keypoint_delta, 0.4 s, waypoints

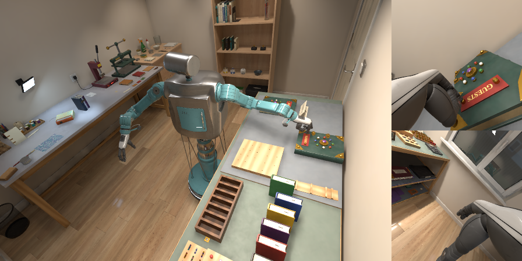R -580 887 922, 0 100 0, -37 0 -93, 96, tips 15 -12 123, 21 106 124, 4 106 125. L 571 941 989, 27 96 -8, -93 28 25, 0, tips 21 -44 80, 17 -52 126, 6 -43 75. Base. Camera 1014, -10 63 77, 99 15 0

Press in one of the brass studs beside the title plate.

R503498499500501500500501500 L515485493491502504491504504t500500500i501506498m500500500 B500500500
